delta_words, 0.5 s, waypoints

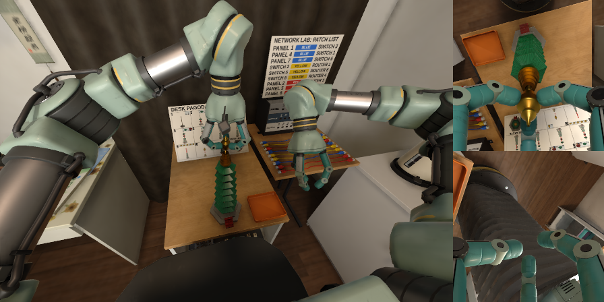R 235 351 263, 13 80 -58, 17 -60 -79, 22, tips 0 -16 133, 18 10 147, -18 11 146. L -2 262 322, 0 100 0, -88 0 -48, 20, tips 0 18 132, 16 -9 132, -15 -9 132. Base. Camera 612, 0 66 75, 100 0 0

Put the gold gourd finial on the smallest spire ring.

R right 0 close 1t500500500i500500501m500499500 L down 9 near 1 tipaway 0 close 15t500496498i494503497m506503497 B500500500
